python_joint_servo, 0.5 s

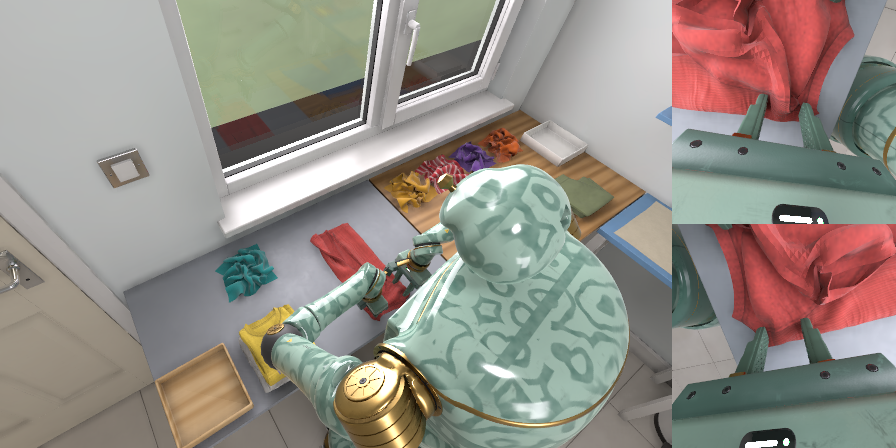R joints 45 56 -96 121 -160 65 160, 257 -195 17, 5 20 -98, 98 -18 1, 42. L joints 51 7 -99 92 -157 83 148, 275 -72 17, -3 -19 -98, -98 18 0, 41. Torso joints 386. Base. Camera 36 374 1049, 42 -45 -79, -69 -72 5
right.servo_j([0.784, 0.981, -1.684, 2.115, -2.792, 1.136, 2.799])
right.gripper.move(0.042)
left.servo_j([0.898, 0.116, -1.720, 1.612, -2.735, 1.446, 2.591])
left.gripper.move(0.041)
torso.move(0.386)
base.move(0.000, 0.000, 0.000)

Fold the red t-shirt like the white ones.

right.servo_j([0.789, 0.976, -1.678, 2.096, -2.772, 1.128, 2.785])
right.gripper.move(0.030)
left.servo_j([0.897, 0.111, -1.714, 1.588, -2.725, 1.434, 2.576])
left.gripper.move(0.030)
